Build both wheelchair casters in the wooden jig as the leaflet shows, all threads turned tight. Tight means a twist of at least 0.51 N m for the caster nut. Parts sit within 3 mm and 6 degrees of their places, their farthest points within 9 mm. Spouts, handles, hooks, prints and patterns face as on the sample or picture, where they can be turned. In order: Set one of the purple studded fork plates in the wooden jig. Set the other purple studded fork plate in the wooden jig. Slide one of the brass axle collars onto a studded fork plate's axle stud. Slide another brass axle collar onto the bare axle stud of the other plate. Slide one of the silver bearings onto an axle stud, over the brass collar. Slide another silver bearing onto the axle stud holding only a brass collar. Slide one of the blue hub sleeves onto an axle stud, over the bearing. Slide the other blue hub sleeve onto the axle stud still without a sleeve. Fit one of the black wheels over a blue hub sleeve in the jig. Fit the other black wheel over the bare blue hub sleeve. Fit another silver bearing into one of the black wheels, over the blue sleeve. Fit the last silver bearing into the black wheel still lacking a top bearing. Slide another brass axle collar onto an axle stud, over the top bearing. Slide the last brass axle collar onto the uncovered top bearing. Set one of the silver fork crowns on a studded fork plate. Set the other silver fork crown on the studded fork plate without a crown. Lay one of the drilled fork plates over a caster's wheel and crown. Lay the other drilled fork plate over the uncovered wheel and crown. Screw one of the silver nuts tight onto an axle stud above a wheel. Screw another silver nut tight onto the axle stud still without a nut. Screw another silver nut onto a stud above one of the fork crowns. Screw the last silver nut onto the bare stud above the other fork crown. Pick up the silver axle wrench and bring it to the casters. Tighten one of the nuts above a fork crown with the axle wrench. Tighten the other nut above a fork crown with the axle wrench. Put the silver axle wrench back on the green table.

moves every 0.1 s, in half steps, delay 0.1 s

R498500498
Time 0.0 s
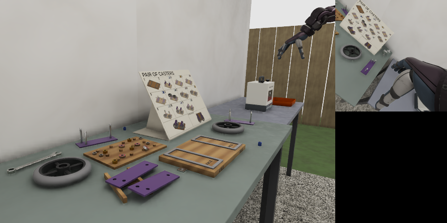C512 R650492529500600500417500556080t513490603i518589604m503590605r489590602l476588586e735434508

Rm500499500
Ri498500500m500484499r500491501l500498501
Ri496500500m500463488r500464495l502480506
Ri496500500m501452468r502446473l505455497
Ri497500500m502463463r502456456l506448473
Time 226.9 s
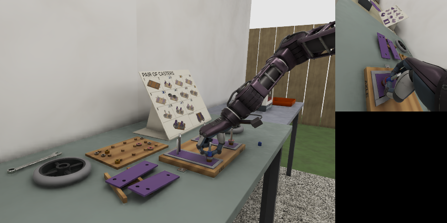C512 R534567407487599503402488482003t514526591i516547592m505538554r491536549l482534544e608488441

Rt500495500i500504500
Rt499494500i499509500m500500502r500500501l500500501
Rt500496500m500499504r500499504l501499502
Rt500500499i499505500m500500505r500500503l501498503
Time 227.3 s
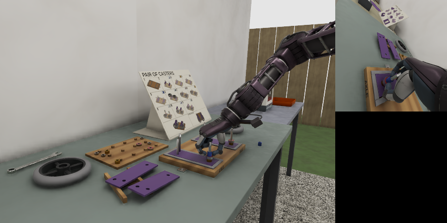C512 R534567407487599503402488482013t514521591i515555592m505537556r491536550l482534545e608488441

Ri499501500m500500505r500498505l501498503
R500498498t500502500m500500504
Rt500501500
R500494498l500500501
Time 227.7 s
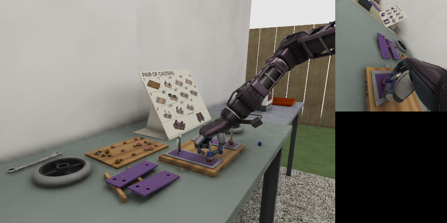C512 R534566407487599503402488482011t514522591i514556592m505537562r492534554l482532548e608488441

R502490498r500500501
R502488498
R500488498l500501501
R500490498
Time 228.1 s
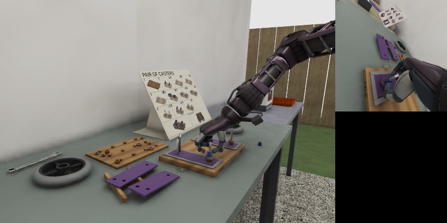C512 R534565407487599503402488482011t514523590i514556592m505537562r492534555l482532549e609487441

hold
hold
hold
R500492498e498490500
R500484498e496482500
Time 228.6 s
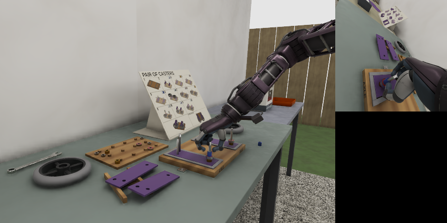C512 R534564407487599503402488482011t514523590i514556592m505537562r492534555l482533550e609486441

R500470498
R502460500
R511450509e529468505
R524448520500500498500e549470508
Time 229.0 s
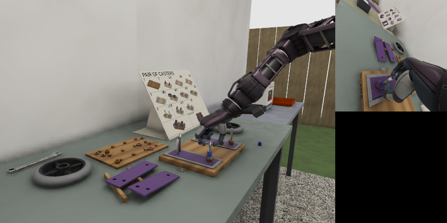C512 R534558407487599503402488482011t514523590i514556592m505537562r492534555l482533550e609481441

R542452538
R555460553500500496500e591474502
R566472562499498494500e600488495
R572484568499494494500
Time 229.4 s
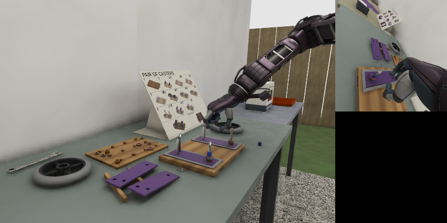C512 R542549415488599503402489482011t514523590i514556592m505537562r492534555l482533550e623475442

R575494572499492494500e591502484
R575498572499490494500e595522479
R578500567499484494500e584530474
R582500565499476494500e568522476
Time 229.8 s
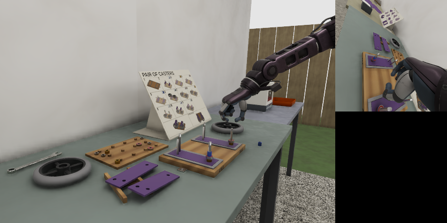C512 R557547430492600502403493478011t514523590i514556592m505537562r492534555l482533550e642475439

R582500563499468494500e550514479
R580502561499464494500e533508485
R573516556501464494500e515504493
R567534548501466494500e496504500
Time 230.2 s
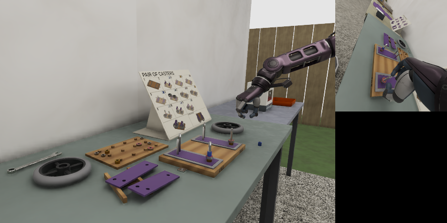C512 R577547445496600500410496456011t514523590i514556592m505537562r492534555l482533550e655479434

R558556541502470496500e479508508
R547572534502474496500
R537572527502478496500
R528558522502482498500
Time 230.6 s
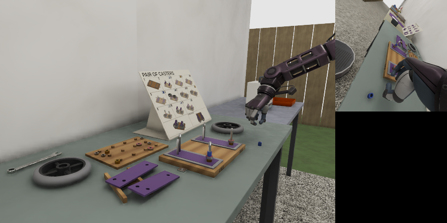C512 R588557452498600500419498441011t514523590i514556592m505537562r492534555l482533550e651480436

R515532511e484518503
R506512501e500514498
hold
hold
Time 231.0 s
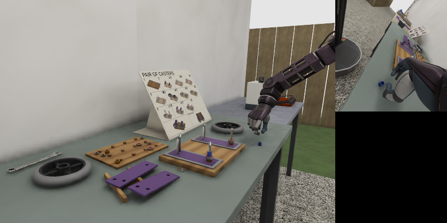C512 R592566455499600500424499435011t514523590i514556592m505537562r492534555l482533550e647483437

hold
hold
R498504498
R498510498500500498500
R496522498
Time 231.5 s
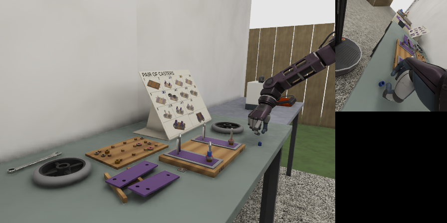C512 R591566455499600500424500435011t514523590i514556592m505537562r492534555l482533550e646483438

R496530498502498498500
R498536498
R498534498
R498526498
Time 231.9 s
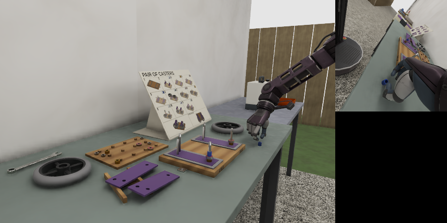C512 R591572455501600500425501434011t514523590i514556592m505537562r492534555l482533550e643485438

R500516498
hold
R500502498
hold
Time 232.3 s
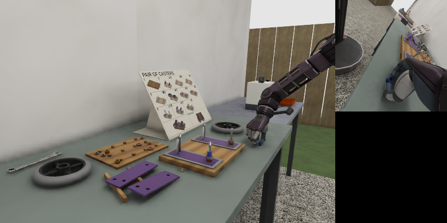C512 R591576455501600501425501434011t514523590i514556592m505537562r492534555l482533550e641487439

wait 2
Rt500505500i501495500
hold
Ri501495500
Ri500495500
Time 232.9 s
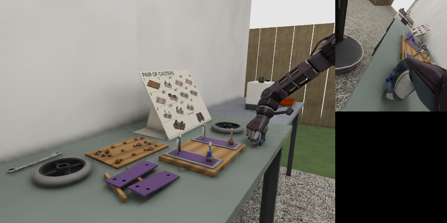C512 R591576455501600501425501434006t514526590i515553592m505537562r492534555l482533550e641487439

Rt500501500i500495500
Rt500497500i500499499
Rt500500499i500498498r500500499
Rt501503498i501497498m500500497r500500497l501500498
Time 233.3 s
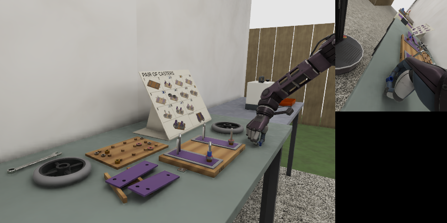C512 R591576455501600501425501434004t514526591i515549592m505537562r492534555l482533550e641487439

Rt501503498i501497498
Rt501504499i501496499
Rt500503499m500500497r500500498l500500498
Ri500496499r500500498
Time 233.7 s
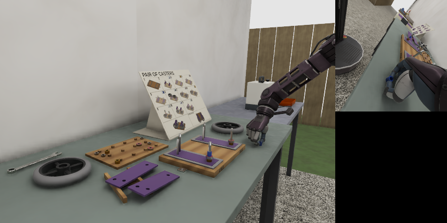C512 R591576455501600501425501434003t515527590i516548591m506537559r492534553l483533548e641487439

Rm500500497r500500498l500500498
R500498498t500502500i500497499r500501498l500501499
R500496498r500501499
R500492498m500500501
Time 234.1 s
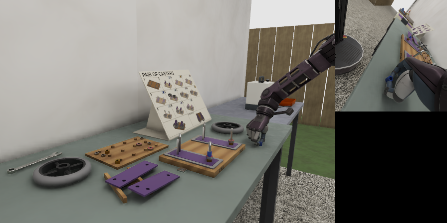C512 R591576455501600501425501434002t515527590i515547591m506537556r492534551l482533546e641487439

R500486498
R498478498
R494462497
R491448493
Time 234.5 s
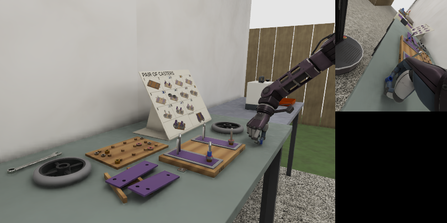C512 R591574455501600501425501434003t515527591i515547592m506537557r492534550l482534546e642486439

R483428489
R477416488
R469414485500502500500
R460420481
